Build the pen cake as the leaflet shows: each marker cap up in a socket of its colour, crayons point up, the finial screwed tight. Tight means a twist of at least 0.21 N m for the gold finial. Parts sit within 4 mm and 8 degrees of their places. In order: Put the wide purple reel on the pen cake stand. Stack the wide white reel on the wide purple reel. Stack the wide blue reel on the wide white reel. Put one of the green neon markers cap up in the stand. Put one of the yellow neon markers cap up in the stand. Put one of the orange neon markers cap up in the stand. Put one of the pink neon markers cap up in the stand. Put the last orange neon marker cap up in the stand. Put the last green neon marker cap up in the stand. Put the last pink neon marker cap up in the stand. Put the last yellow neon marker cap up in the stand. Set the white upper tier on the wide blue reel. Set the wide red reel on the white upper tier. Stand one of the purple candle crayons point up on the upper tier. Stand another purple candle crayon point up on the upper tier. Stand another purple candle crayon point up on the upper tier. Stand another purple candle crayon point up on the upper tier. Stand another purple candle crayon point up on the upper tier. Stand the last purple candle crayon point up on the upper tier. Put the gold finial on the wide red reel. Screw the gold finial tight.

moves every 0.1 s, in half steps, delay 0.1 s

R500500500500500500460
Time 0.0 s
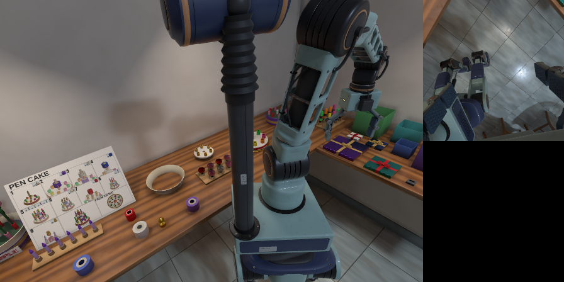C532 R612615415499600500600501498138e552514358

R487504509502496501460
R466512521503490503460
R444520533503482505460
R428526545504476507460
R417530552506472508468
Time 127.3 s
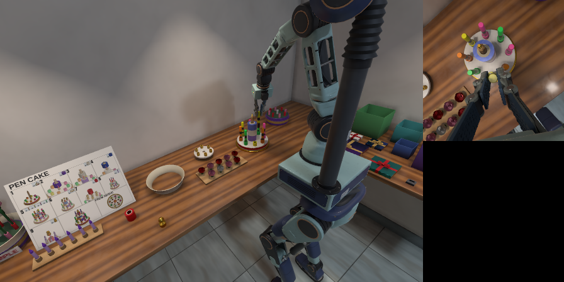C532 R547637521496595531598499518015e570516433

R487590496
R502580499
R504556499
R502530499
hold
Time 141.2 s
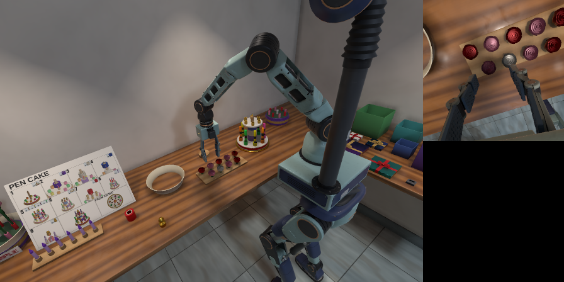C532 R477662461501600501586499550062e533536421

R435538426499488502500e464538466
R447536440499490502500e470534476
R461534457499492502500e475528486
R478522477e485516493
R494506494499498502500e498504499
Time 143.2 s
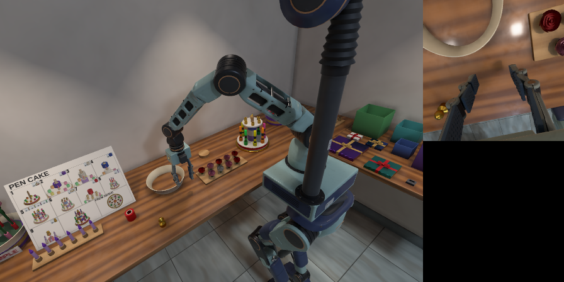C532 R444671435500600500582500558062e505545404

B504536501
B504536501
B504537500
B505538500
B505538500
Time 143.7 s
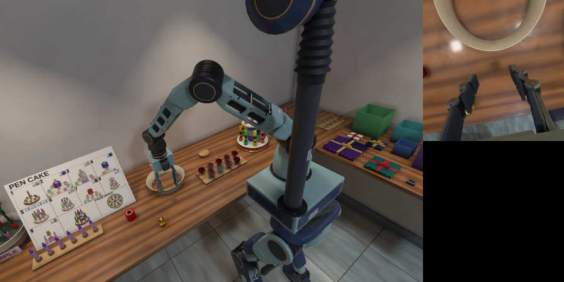C532 R426671425500600500582500558062e487545394

B504538501
B504537501
B504537500
B504536500
B504534500
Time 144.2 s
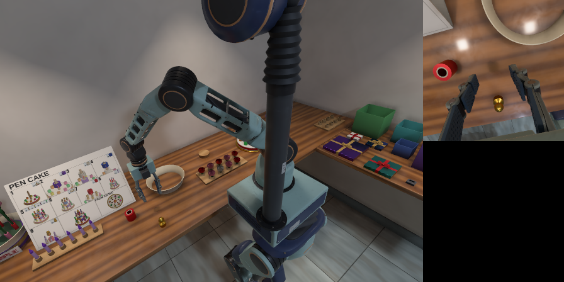C532 R408671415500600500581500558062e468545384

B504532500
B504531500
B503528501
B503525501
B502522500
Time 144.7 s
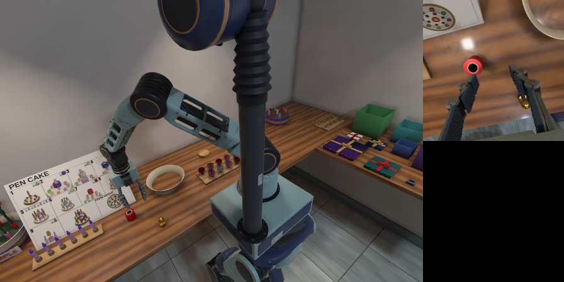C532 R394671407500600500581500558062e454545376

B502520500
B502516500
B502513500
B501509500
B500505500
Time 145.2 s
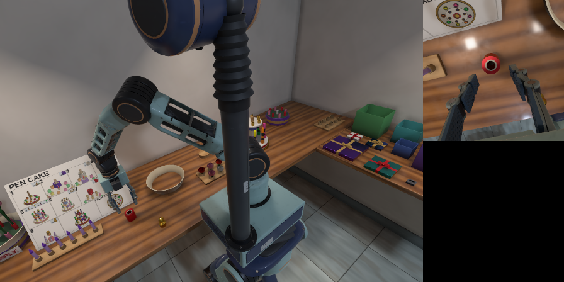C532 R386671403500600500581500558062e447545372

hold
hold
hold
hold
R496514501
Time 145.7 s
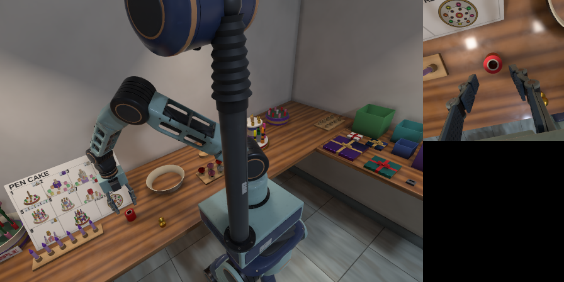C532 R386671403500600500581500558062e446545371

R492526500
R494522500500502500500
hold
hold
hold
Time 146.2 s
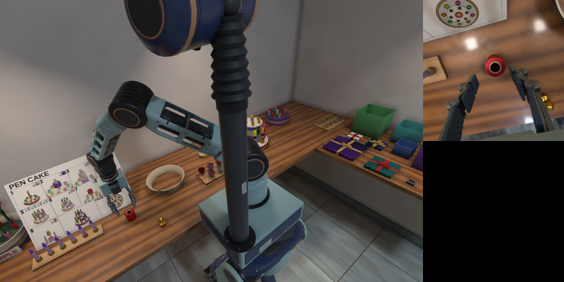C532 R385675403500600500582500557062e444547372

hold
R501512504
R501524511500498500500
R501534511
R500536506
R501532502
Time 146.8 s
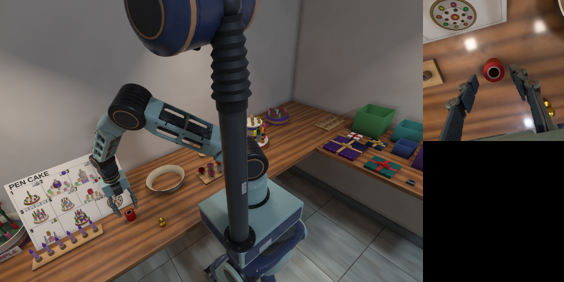C532 R385680405500600500581500558062e441551374

R499524502
R500512500
R500504500
hold
R500500500500500500466
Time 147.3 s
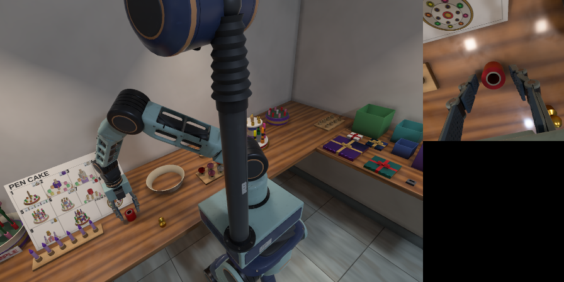C532 R385685405500600500582500558062e440553374

hold
hold
hold
hold
hold
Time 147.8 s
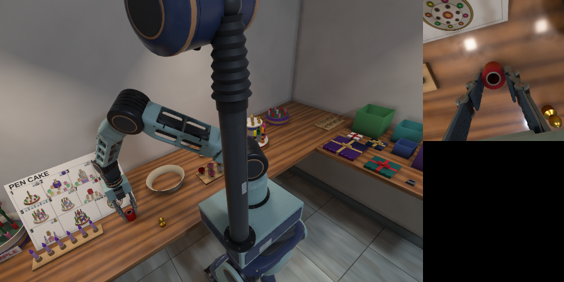C532 R385685405500600500582500558039e440553374

hold
hold
R507480504
R517462513500502500500
R542456534
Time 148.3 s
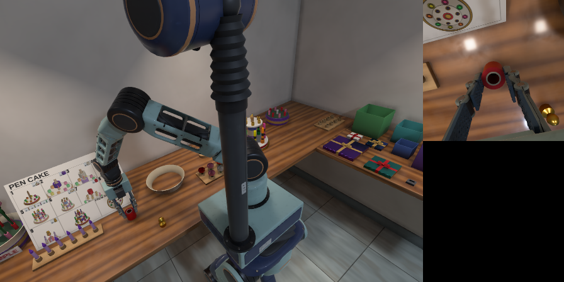C532 R387681406500600500582500558039e442549375

R565464555498504499500
R576468565498506499500
R580472566501506498500e536462528
R579474564501504498500e532468524
R579474564501506498500
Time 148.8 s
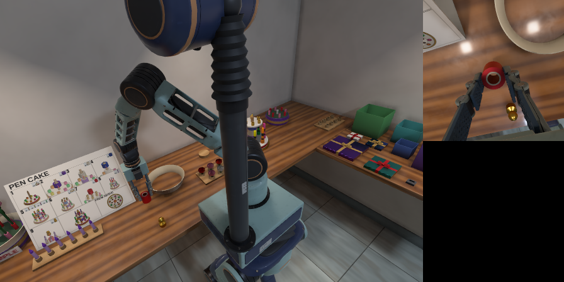C532 R406672423499600500584501554039e453538383

R580474566501506498500
R580472566501506498500
R579472564
R579474564499504498500
R578474566501506498500
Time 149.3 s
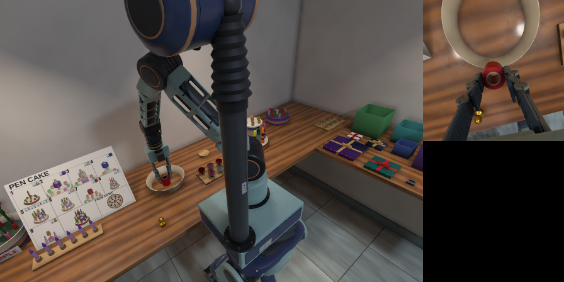C532 R428664441499600500587501550039e464529393

R578474566501506498500
R577474563501506498500
R580474566501506498500e528490525
R580474566500504500500e526492525
R578474566500504500500e527494527
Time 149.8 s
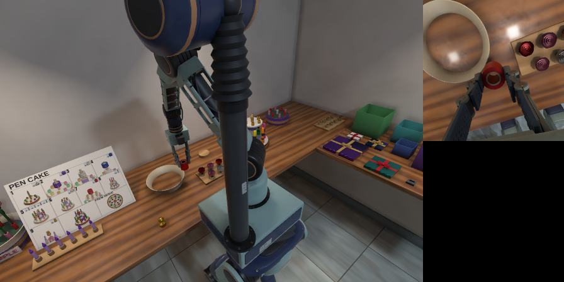C532 R450657460499600500589501545039e473525401

R578472566501506498500
R580472566501506498500
R578474566501506498500
R580474566501506498500
R579474564501504498500
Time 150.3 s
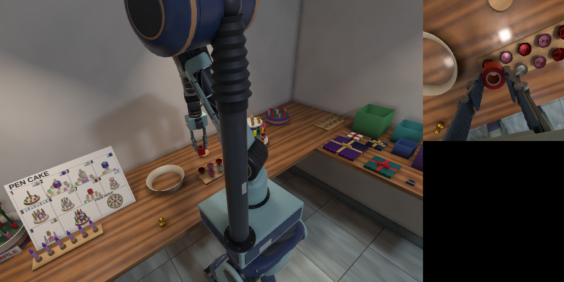C532 R471649478500600500591501541039e480525409

R580472566501504498500
R580472566500506500500
R578474566500506500500
R580474566501506498500e512516543
R578474566502506499500e512518543
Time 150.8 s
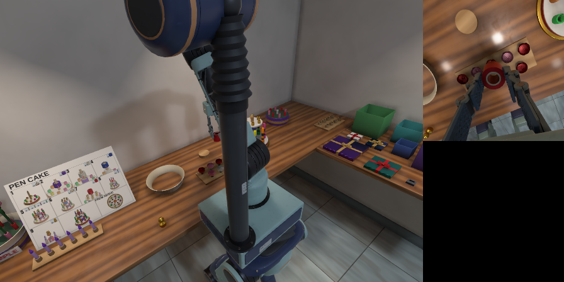C532 R493642496500600499593501536039e486528421

R576474565502506499500
R578472566500506500500
R580472566500506500500
R579474564
R579474564502504499500
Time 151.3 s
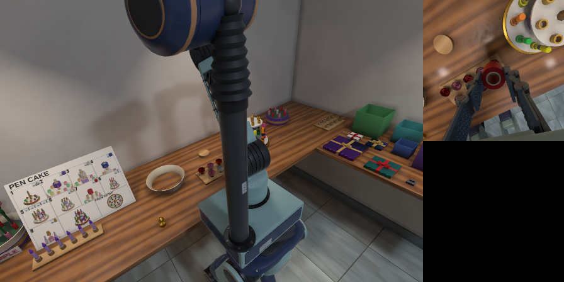C532 R515634515499600499595501532039e493535435

R578474566502506499500
R580472568502506499500
R578474566500506500500e547552558
R579476564500506500500e555560559
R573484562502506499500
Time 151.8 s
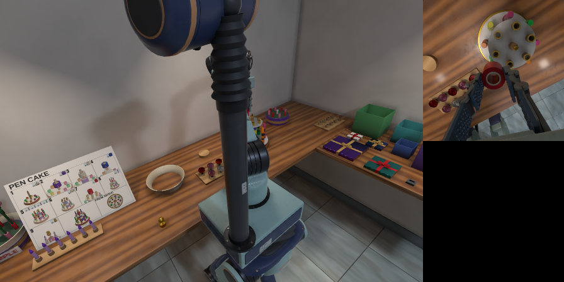C532 R536627533500600499596501527039e506548451

R550504542
R525522522
R508518509
hold
R498500499
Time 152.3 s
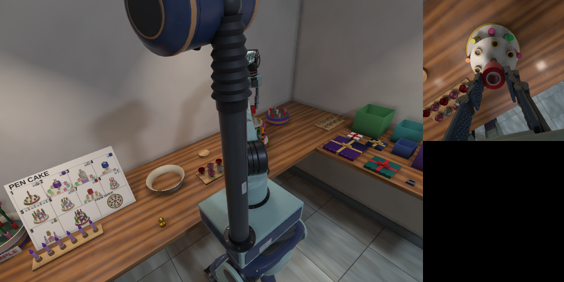C532 R544629539500600500597500525039e513555457

hold
R499502502
R501510504
R502522507502500501500
R501532504
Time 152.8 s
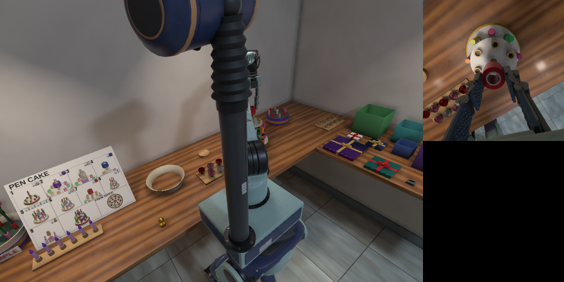C532 R544632540500600501597500525039e513556457

R500536500
R500542500
R500548500
R498544499
R498532499
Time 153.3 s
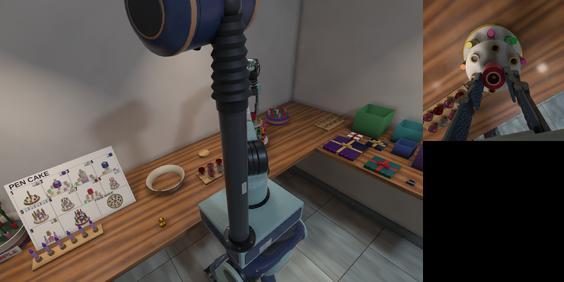C532 R544643540500600501597499525039e511558458

R498516499
hold
R498500499
hold
R498500499500500500516
hold
R500500500
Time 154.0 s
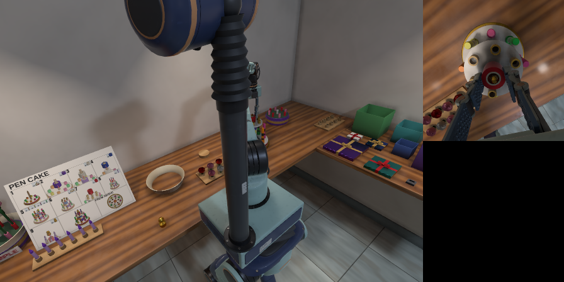C532 R543645540500600501597500525044e511559459

hold
hold
hold
R500474500
R495448496
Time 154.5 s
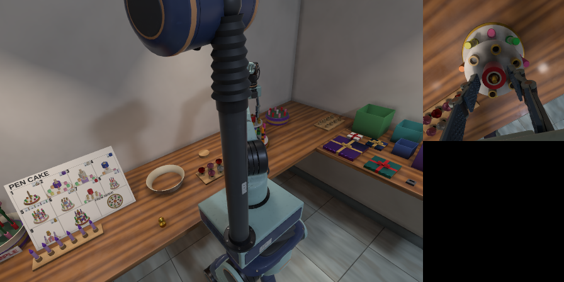C532 R544645540500600501597500525055e512558458

R477436480501496502500
R453438463501490502470e462442459
R433458446501486502500
R419484438501486502500
R415504434501486502500
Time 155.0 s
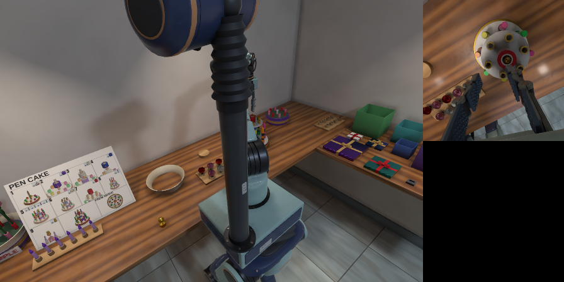C532 R532631531498600503595501532036e502543446

R415510434501484502500
R416514433501484504500
R415514434501484504500e470460441
R415514434501484502500
R417512437501486502500
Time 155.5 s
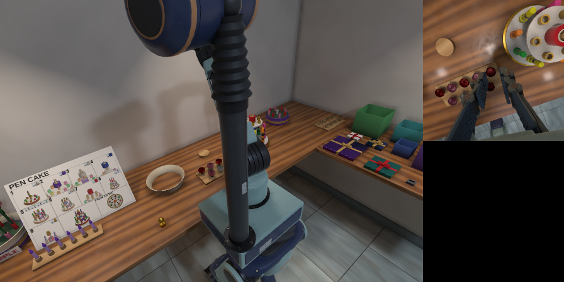C532 R509634513495600505589502546025e493529428

R417512435499484504500
R417512435501484504500
R417514435501486504500
R417514435501486502500
R419514438501484502500
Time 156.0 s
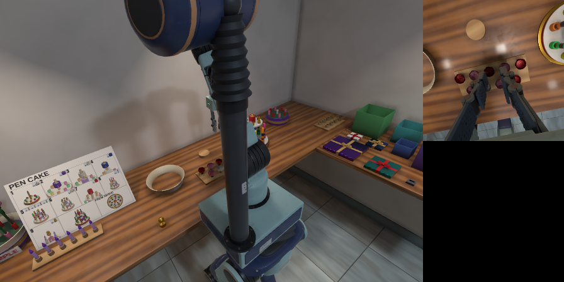C532 R486638494491599506581504558025e492522413

R417514437501484504500
R415512436501484504500e493488460
R414512434501484504500e491490462
R415514434501486504500
R419514438503486505500
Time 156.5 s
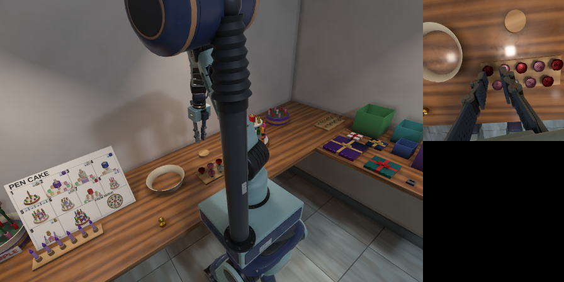C532 R463641476487599507572504570025e490519403

R417512437503484505500
R415512434501484502500
R415514434501484502500
R415514434503484505500
R417512435503484505500
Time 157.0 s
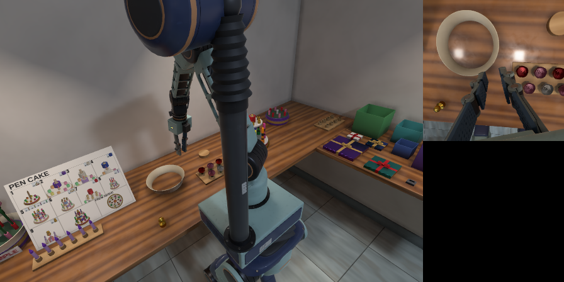C532 R440645458484598507561504579025e487518397

R415512434501484504500
R415514434501486504500
R417514435503486505500
R415512434503484505500e465510477
R415512434501484504500
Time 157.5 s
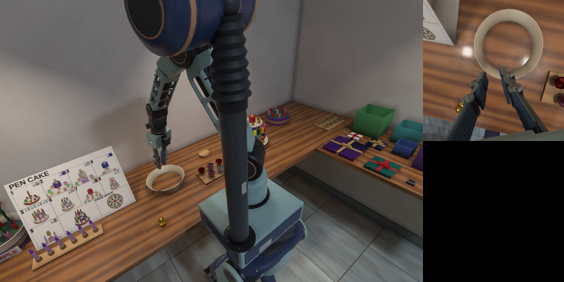C532 R418649440480598507549504587025e479521392

R415512434501484504500
R417512435503484505500
R417512435503484505500
R415512434503484505500
R417514435503486503500
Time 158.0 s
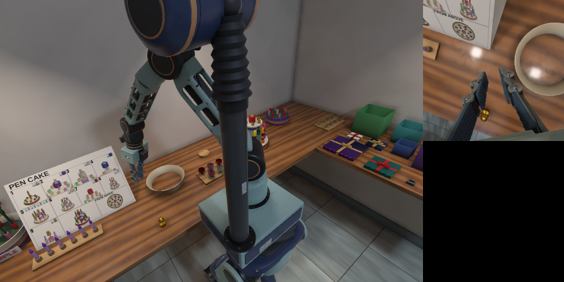C532 R395653422476597505535503594025e468526386

R415514434503486503500
R414512432503484505500
R417512435501484504500
R417512435503484505500e456536472
R417514435503484505500e457538468
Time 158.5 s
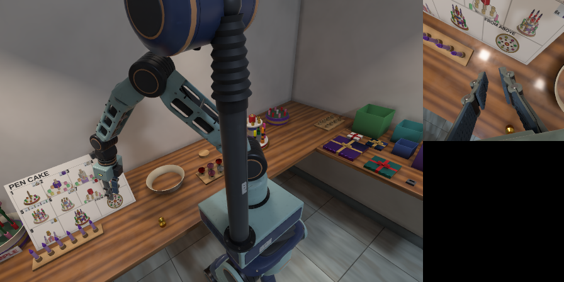C532 R372656403473596504521502598025e455535379

R419514436503486505500
R424516441503486505500
R443524455501490504500
R466530475499494504500
R486520492
